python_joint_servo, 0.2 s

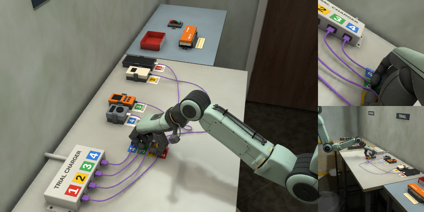R joints -12 8 103 6 -70 -5, 621 160 860, 6 6 -100, 95 31 7, 7, tips 23 38 129, 24 75 130, 8 53 90, -13 49 80. Torso joints 675. Base. Camera 84 643 1620, 56 -55 -62, -70 -71 1
arm.servo_j([-0.212, 0.142, 1.794, 0.104, -1.224, -0.094])
arm.gripper.move(0.007)
arm.move_thumb(0.023, 0.038, 0.129)
arm.move_index(0.024, 0.075, 0.130)
arm.move_middle(0.008, 0.053, 0.090)
arm.move_ring(-0.013, 0.049, 0.080)
torso.move(0.675)
base.move(0.000, 0.000, 0.000)

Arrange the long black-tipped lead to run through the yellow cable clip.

arm.servo_j([-0.212, 0.142, 1.795, 0.104, -1.224, -0.093])
arm.gripper.move(0.002)
arm.move_thumb(0.023, 0.042, 0.129)
arm.move_index(0.024, 0.072, 0.131)
